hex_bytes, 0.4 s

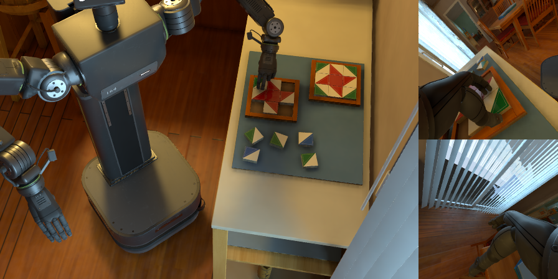R -389 1291 557, 0 100 0, 58 0 -82, 81, tips 13 -10 103, 18 89 104, 3 90 105, -11 90 102, -24 88 86. L 175 1633 1245, -6 99 -13, 13 14 98, 49, tips 13 -7 104, 20 -69 106, 5 -69 105, -8 -36 47, -18 -35 43. Base. Camera 1677, -1 85 52, 100 1 0

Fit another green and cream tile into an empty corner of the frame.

80080080080080080000080080080080080080080080080080080080080080080081C6967657C38059332E37FF84E80080079980080079F80080280A83F80481C834800800800
